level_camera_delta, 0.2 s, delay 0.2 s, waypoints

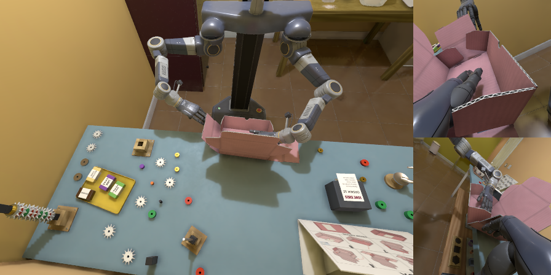R -88 818 579, 28 95 -13, 87 -31 -38, 96, tips 15 -12 123, 21 102 125, 4 105 125, -12 105 121, -28 103 103. L 233 900 472, -12 97 21, 99 13 -2, 29, tips 55 -104 74, 27 -144 97, 4 -153 103, -18 -145 97, -40 -122 85. Base. Camera 1641, -5 87 49, 100 6 0

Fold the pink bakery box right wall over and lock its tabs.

R500491471494491502500t500505501i500501500m500500500r500498500l500499500 L501506501501500497498t500500500i501500500m500501501r499506507 B500500500
